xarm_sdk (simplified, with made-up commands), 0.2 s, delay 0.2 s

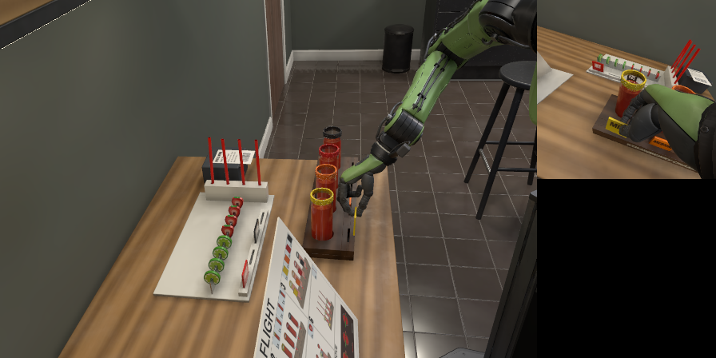R 299 -311 933, 17 30 -94, 78 -62 -5, 0, tips 16 42 124, 21 56 122, 3 58 126, -10 40 66. Base. Camera 869 443 1644, -35 -76 -55, -89 45 -6
arm.set_servo_cartesian([299.3, -310.7, 933.1, -176.8, -20.1, 50.7])
arm.set_gripper_position(0)
arm.move_thumb(16.0, 42.2, 123.7)
arm.move_index(21.5, 56.2, 122.1)
arm.move_middle(3.2, 57.6, 125.8)
arm.move_ring(-9.7, 40.1, 66.4)
base.move(0.0, 0.0, 0.0)

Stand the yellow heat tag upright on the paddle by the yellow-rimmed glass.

arm.set_servo_cartesian([311.4, -317.2, 920.7, -178.5, -20.2, 51.7])
arm.move_thumb(16.1, 54.2, 119.3)
arm.move_index(21.3, 49.8, 119.8)
arm.move_middle(3.5, 53.6, 124.0)
arm.move_ring(-9.6, 40.1, 66.1)
